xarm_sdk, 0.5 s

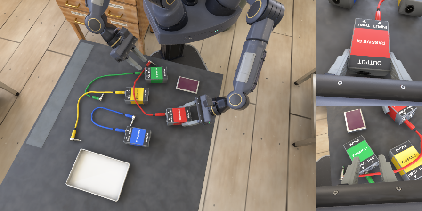R 296 -376 119, 52 51 -69, 70 -71 0, 34. L 546 -274 23, -21 -76 -61, -96 26 0, 66. Camera 725 -466 766, -33 13 -93, 35 94 1
right.set_servo_cartesian([296.0, -376.3, 118.5, 180.0, -46.6, 44.6])
right.set_gripper_position(264)
left.set_servo_cartesian([545.6, -274.0, 23.2, 179.6, -52.5, -104.9])
left.set_gripper_position(508)

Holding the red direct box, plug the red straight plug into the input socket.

right.set_servo_cartesian([296.2, -376.6, 118.4, 179.9, -46.6, 44.6])
left.set_servo_cartesian([546.4, -271.6, 38.0, 179.4, -52.7, -104.8])
left.set_gripper_position(617)
